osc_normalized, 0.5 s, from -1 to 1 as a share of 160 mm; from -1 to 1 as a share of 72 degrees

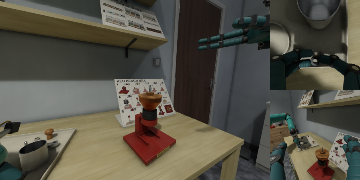R 488 -193 386, 11 99 -7, 99 -10 6, 126, tips 0 -75 146, 12 74 147, -12 74 147. L 335 330 23, 19 14 -97, 22 -97 -9, 12, tips 0 16 129, 12 -12 130, -12 -15 130. Base. Camera 200 9 274, 99 9 -14, 9 -100 0

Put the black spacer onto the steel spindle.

[0.000, 0.000, 0.000, 0.000, 0.000, 0.000, -1.00, 0.000, 0.000, 0.000, 0.000, 0.000, 0.000, 0.000, 0.000, 0.000, 0.016, -0.022, 0.068, 0.000, 0.000, 0.000, 0.86, 0.000, 0.000, 0.000, 0.000, 0.000, 0.000, 0.000, 0.000, 0.000, 0.000, 0.000, 0.000]
